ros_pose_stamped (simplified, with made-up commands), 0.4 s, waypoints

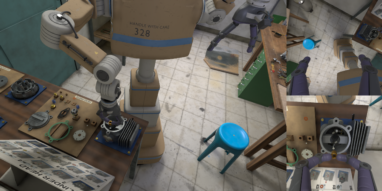R 412 -205 121, 0 0 -100, 45 90 0, 10, tips 0 -14 130, 0 13 131. L 345 222 485, 0 0 -100, 0 -100 0, 126, tips 0 75 146, 0 -74 147. Base. Camera 841 -165 790, -66 14 -74, 9 99 10
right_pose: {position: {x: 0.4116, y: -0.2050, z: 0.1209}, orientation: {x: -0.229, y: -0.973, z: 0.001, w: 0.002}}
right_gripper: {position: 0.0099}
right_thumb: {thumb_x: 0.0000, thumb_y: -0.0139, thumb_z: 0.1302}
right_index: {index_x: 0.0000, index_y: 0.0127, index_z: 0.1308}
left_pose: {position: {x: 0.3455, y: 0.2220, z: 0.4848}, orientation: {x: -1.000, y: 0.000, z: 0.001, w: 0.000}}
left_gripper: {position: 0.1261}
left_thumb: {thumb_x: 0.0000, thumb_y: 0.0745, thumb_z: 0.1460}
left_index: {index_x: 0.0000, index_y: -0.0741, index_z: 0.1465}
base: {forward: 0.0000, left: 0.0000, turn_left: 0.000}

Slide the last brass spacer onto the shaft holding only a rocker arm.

right_pose: {position: {x: 0.4116, y: -0.2060, z: 0.1148}, orientation: {x: -0.229, y: -0.974, z: -0.001, w: 0.000}}
right_gripper: {position: 0.0000}
right_thumb: {thumb_x: 0.0000, thumb_y: -0.0059, thumb_z: 0.1252}
right_index: {index_x: 0.0000, index_y: 0.0008, index_z: 0.1245}
left_pose: {position: {x: 0.3450, y: 0.2208, z: 0.4851}, orientation: {x: -1.000, y: 0.000, z: 0.002, w: 0.001}}
base: {forward: 0.0001, left: 0.0000, turn_left: 0.000}
